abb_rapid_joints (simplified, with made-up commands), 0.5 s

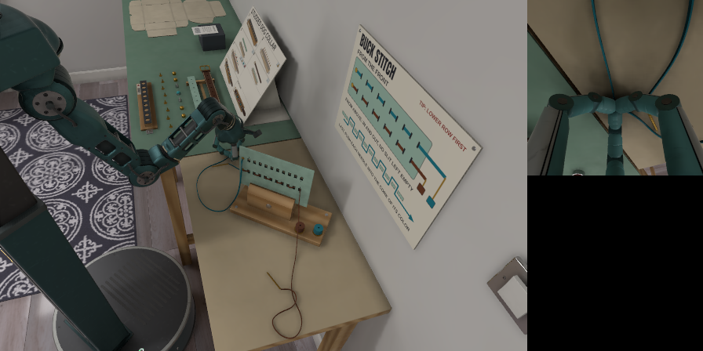R joints 26 19 109 13 -89 163, 487 -167 2, 0 0 -100, -100 8 0, 0, tips 0 -8 137, 7 4 138, -7 4 138. Torso joints 579. Base. Camera -194 -753 889, 56 37 -74, 59 -81 4
MoveAbsJ [25.6,18.7,108.6,13.2,-89.1,163.4], v10, fine, tool0;
g_MoveTo 0.0;
Set_thumb [0.0,-7.5,137.0];
Set_index [6.9,4.0,137.6];
Set_middle [-6.7,3.9,137.8];
Set_torso [578.9];
Set_base [0.0,0.0,0.0];

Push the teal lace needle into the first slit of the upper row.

MoveAbsJ [24.4,18.2,108.9,12.5,-88.6,164.4], v20, fine, tool0;
Set_thumb [0.0,-7.6,136.0];
Set_index [5.9,3.5,135.6];
Set_middle [-6.7,3.9,135.8];
